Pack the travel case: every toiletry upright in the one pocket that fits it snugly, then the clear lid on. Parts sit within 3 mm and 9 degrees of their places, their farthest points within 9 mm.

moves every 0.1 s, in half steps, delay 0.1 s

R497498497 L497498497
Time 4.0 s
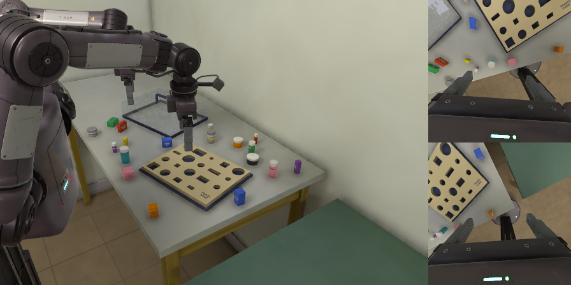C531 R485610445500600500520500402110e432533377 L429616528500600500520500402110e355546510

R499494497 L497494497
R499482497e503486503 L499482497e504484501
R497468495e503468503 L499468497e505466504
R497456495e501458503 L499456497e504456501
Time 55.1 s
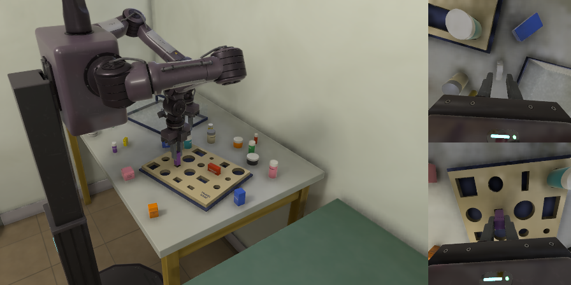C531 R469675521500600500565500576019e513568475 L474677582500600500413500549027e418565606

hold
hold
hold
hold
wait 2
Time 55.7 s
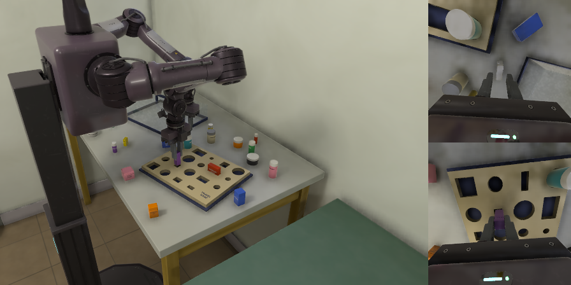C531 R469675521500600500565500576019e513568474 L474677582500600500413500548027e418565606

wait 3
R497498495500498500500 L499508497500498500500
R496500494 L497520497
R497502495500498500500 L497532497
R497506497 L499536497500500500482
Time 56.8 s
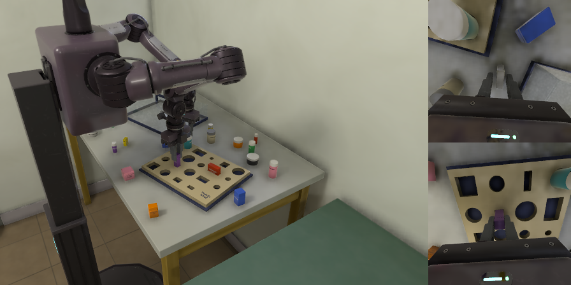C531 R469677521500600500564500577019e512568475 L474686582500600500412500548027e420571606

R499518497
R499516497
hold
L498500499
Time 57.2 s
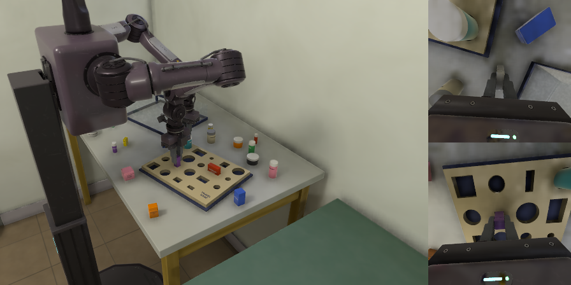C531 R469679520500600500564500577019e512570476 L474686582500600500412500548013e420571606

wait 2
R499510497500500500510
R499508497
R499506497
R499504497 L498496499
L499484497
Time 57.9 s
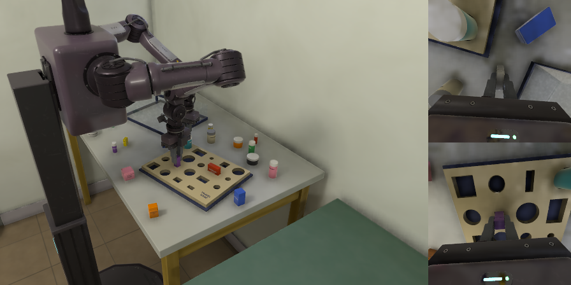C531 R469679520500600500564500577019e512570475 L474686582500600500412500548013e420571606

R498498499 L499468496501498498500
R496494499 L497446491500492500500e493468502
R497492497 L495430484500486500500e489460503
R499484497 L492428474500476500500e492466499
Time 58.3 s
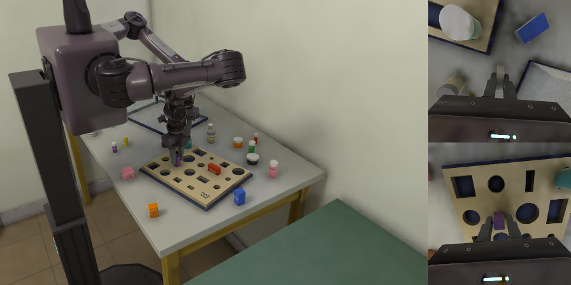C531 R469680521500600500564500577029e512571476 L474679581500600500411500545013e418567606

R501472498 L492438466499468502500
R514454503500502500500 L493452464499464502500
R534444505500504500536 L493468464500464500500
R561460512500508500500 L493476464500464500500
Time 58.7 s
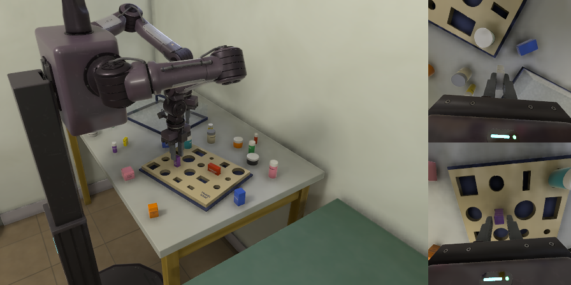C531 R470673521500600500564500576029e513567473 L472666575500600500403500524013e416561607

R585484518498512499500e506480470 L492482461500464500500
R599500520500512500500e503490478 L492488461500464500500
R601508521500512500500 L493490464500464500500
R598512522501512498500 L493492464499464502500
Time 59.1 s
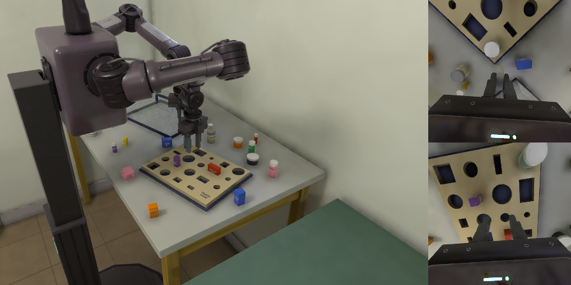C531 R488668525500600500570501571047e514562466 L471662567500600500400500496013e416561606

R598512522501512498500 L491494463499464502500
R599512520500512500500 L491496463500464500500
R599512520500512500500e497512520 L491498463500464500500
R596510522501512498500e494510530 L491502463500464500500
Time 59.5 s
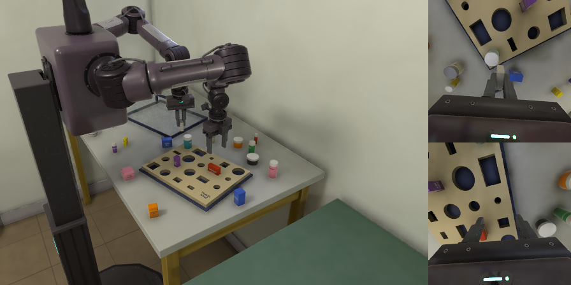C531 R511671530499600499576501565065e515564466 L470660559500600500405500468013e419563605

R596510522501512498500e492516535 L491506465500464500500
R594512521501512498500e490524541 L491512465500464500500e522508484
R588512521501512498500e486528548 L491518463500464500500e525492481
R572514518501510498500e486534548 L491530463500464500500e529506478
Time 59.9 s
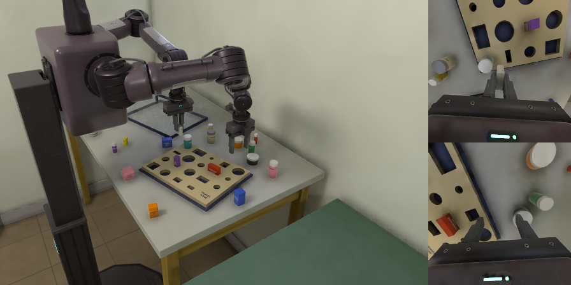C531 R533674534500600499582501557065e513567472 L468662552500600500418500443013e423565602

R553518511501506498500e487544540 L492542468500468500500e524528485
R530520504501504498500 L493550477498476499500
R510518501 L496554486501486498500
R500508500 L496544494501494498500e508540496
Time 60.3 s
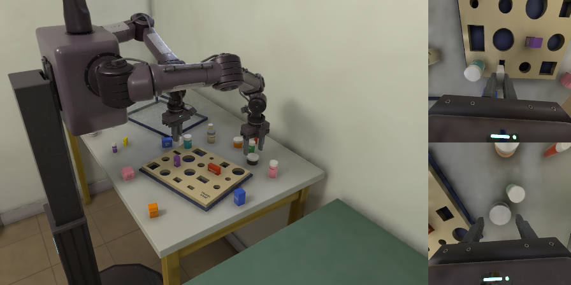C531 R546679537500600500585500552065e511575479 L467671545500600500433499425013e428569599

R498500499 L496528499e501532498
R496498499500500500500 L496512501
L498502499500500500500
hold
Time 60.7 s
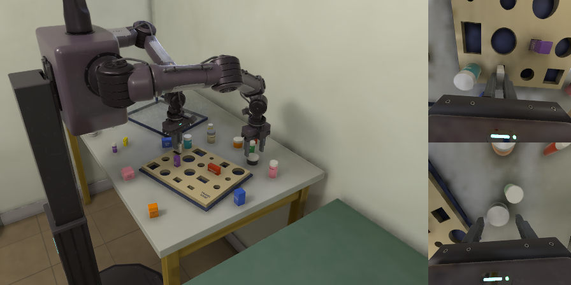C531 R547680538500600500585500552065e511576480 L467678544500600500435500424013e429575598

L498498499
hold
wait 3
R497504497 L494498500
R495512496 L489498501
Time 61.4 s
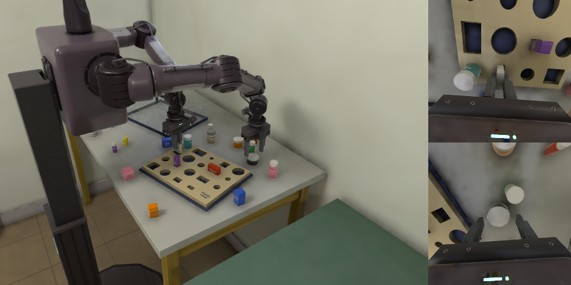C531 R546680538500600500585500552065e511576480 L467678544500600500435500424013e429575598

R495522496 L491502501
R494526498500500500481 L496506501
R496518499 L498510499
R499510497 L498512499
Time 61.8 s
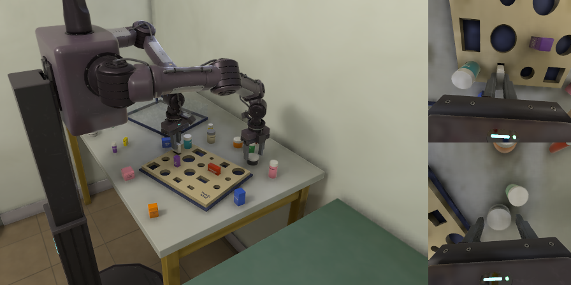C531 R546685537500600500585500552065e510579481 L466679545500600500435500424013e429576599

L496516499
L496518499
L498518499
L497516501
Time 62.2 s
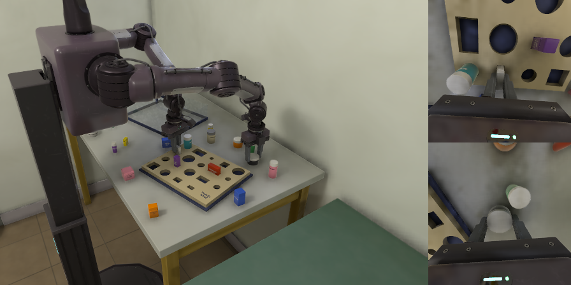C531 R546686537500600500585500552050e510580482 L466682544500600500435500424013e429578598

R496498499 L497510501
hold
hold
hold
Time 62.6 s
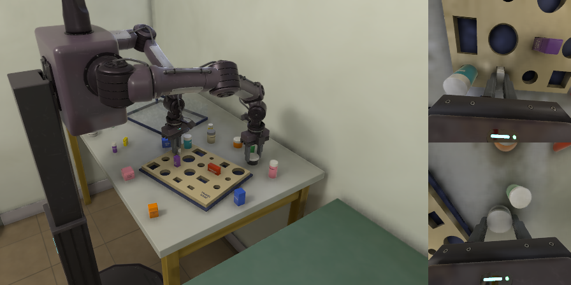C531 R546686537500600500585500552050e510580482 L466683544500600500435500424013e429579598

R496492499 L497506501500500500510
R496484499 L497504501500500500506
R492474499 L497502501
R482468498
R465466497 L497500501
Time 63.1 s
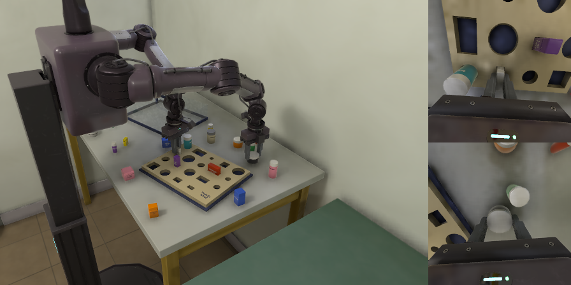C531 R546683537500600500585500552050e510578481 L466683544500600500435500424013e429579598

R451468494500502500500
R439472492
R431478492 L496494499
R430484494 L498484499
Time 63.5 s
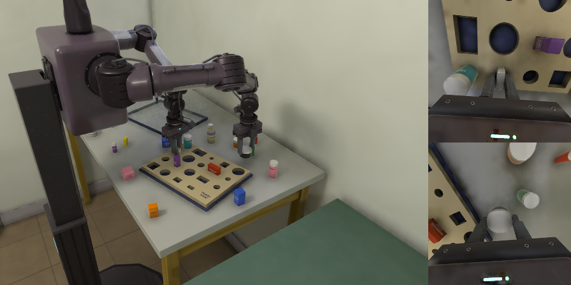C531 R536677537500600500586500552050e513572474 L466684545500600500435500424019e429579598

R430488494500502500500 L497470501
R428492495e502490494 L487454508500504500500
R428494495 L475444519500508500530
R428494495 L451462538500516500500
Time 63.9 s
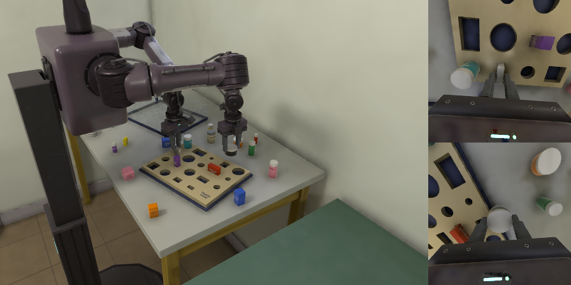C531 R521674535500600500586500551050e514570469 L465677545500600500434500425019e427575600

R428496495 L427488556500524500500e432476547
R428496495500502500500 L417500565500528500500
R428496495 L416502567500530500500
R428496495 L417504565500530500500
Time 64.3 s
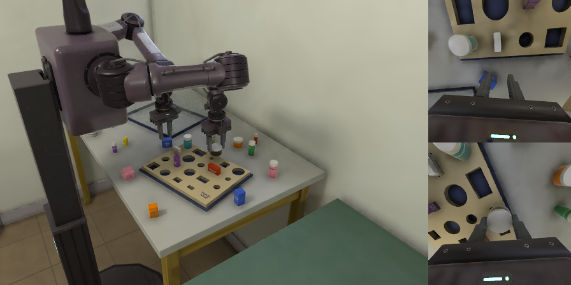C531 R505673534500600500586499550050e514570469 L451673557500600500423500436039e413569610

R429498493e493502521 L420504564502528501500
R433502492499502502500 L420502564502528501500
R439502492 L420502564500528500500e370516516
R447504495 L420504562499528502500e358530503
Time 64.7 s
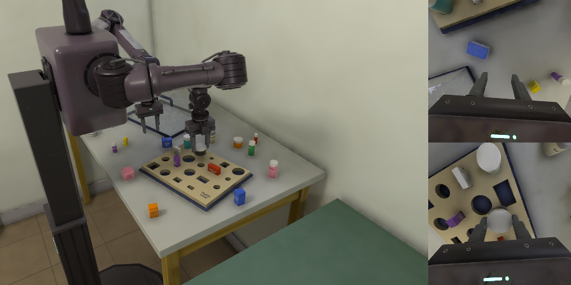C531 R490673534500600500587500549050e514571472 L433673572501600500411500455049e388568618

R455508495 L418504563499528502500
R470514494 L418502563502528501500
R483516494 L420502562503530499500
R492516493 L420504562502530501500
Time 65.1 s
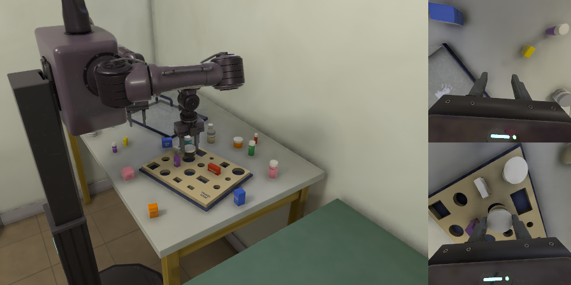C531 R480675533500600500587500549050e512573475 L416674587500600499403500475049e355574615

R497512495 L420504564502528501500
R501506498 L420502564500528500500
L418502561500530500500
L423502561502528501500
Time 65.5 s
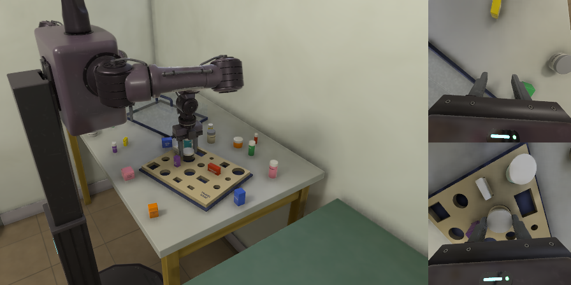C531 R479678533500600500587500549050e512575476 L398675601500600499400500497049e329578601

L428502556502526501500
L440506547502522501500
L454512535500518500500
L475518517
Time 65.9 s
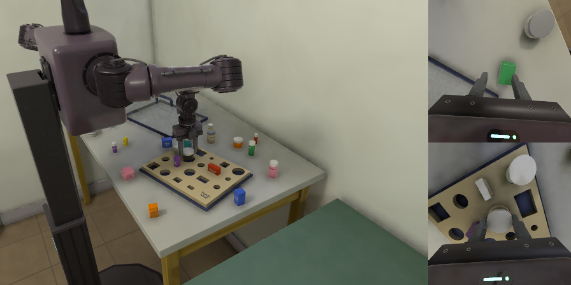C531 R479678533500600500587500549050e512575476 L382676614500600500401500516049e319579590

L492518504502504501500
L499510497
hold
hold
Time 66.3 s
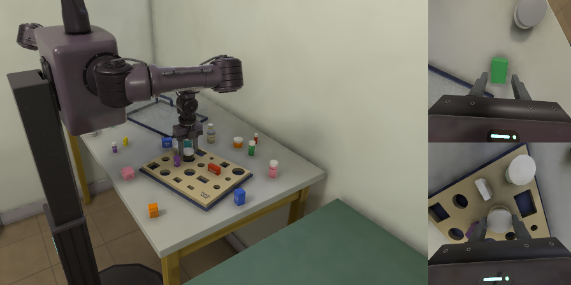C531 R479678533500600500587500549050e512575476 L379680617500600500402500522049e318578589

hold
hold
L501498496
hold
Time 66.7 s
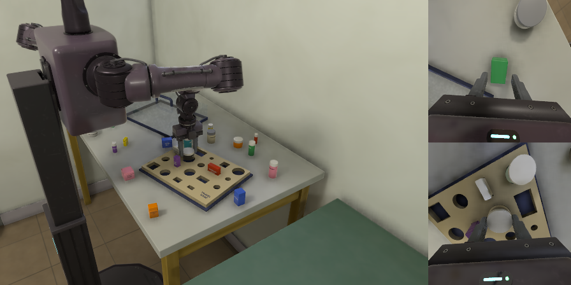C531 R479678533500600500587500549050e512575476 L379680617500600500402500521049e318578589

L501498496
hold
hold
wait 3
R502498494 L500506494
